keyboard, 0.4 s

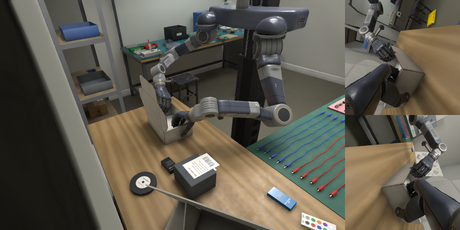R -103 591 978, -33 88 -34, 61 -7 -79, 29, tips 15 25 124, 21 69 126, 4 68 125, -13 69 121, -28 71 109. L -3 590 778, -46 88 -7, 29 8 -95, 30, tips 15 -25 124, 21 -70 125, 4 -68 125, -12 -69 122, -27 -71 109. Base. Camera 637, -4 54 84, 100 7 0

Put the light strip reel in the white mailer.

R> r2 w1 x1 L> r2 x1
